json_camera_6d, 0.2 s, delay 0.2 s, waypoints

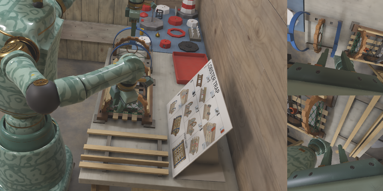R -92 38 1213, -25 61 75, 50 75 -44, 21. L -49 -310 1625, -9 79 60, -3 60 -80, 40. Base. Camera 956, 9 -79 -60
{"right": {"position": [-0.092, 0.038, 1.213], "rotation": [0.827, -0.267, 0.495, 0.503, 0.747, -0.436], "gripper": 0.021}, "left": {"position": [-0.049, -0.310, 1.625], "rotation": [0.995, 0.094, 0.032, -0.031, 0.603, -0.797], "gripper": 0.040}, "base": [0.000, 0.000, 0.000]}

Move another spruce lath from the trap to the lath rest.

{"right": {"position": [-0.088, -0.013, 1.279], "rotation": [0.646, -0.409, 0.644, 0.655, 0.731, -0.192], "gripper": 0.021}, "left": {"position": [-0.050, -0.310, 1.626], "rotation": [0.995, 0.089, 0.039, -0.023, 0.603, -0.798], "gripper": 0.040}, "base": [0.000, 0.000, 0.000]}
